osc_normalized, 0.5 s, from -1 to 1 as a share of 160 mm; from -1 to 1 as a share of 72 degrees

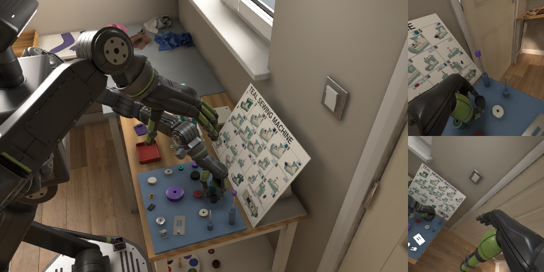R 360 -337 510, 0 0 -100, 100 0 0, 96, tips 15 -12 123, 21 106 124, 4 106 125, -13 107 122, -28 104 102. L 498 -143 64, -13 -32 -94, -85 52 -5, 12, tips 15 -27 124, 15 -64 125, 7 -44 66, -10 -40 59, -21 -39 54. Base. Camera 260 -835 930, 22 73 -64, 96 -30 -1

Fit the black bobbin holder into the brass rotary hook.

[-0.001, 0.004, 0.001, 0.000, 0.000, 0.000, -1.00, 0.000, 0.000, 0.000, 0.000, 0.000, 0.000, 0.000, 0.000, 0.000, 0.000, 0.000, 0.000, 0.000, 0.000, 0.000, -0.353, 0.591, 0.195, 0.002, 0.004, -0.052, 1.00, 0.001, -0.041, -0.014, 0.006, 0.047, -0.018, 0.001, -0.007, -0.022, 0.002, -0.005, -0.008, -0.001, -0.007, -0.006, 0.000, 0.000, 0.000]
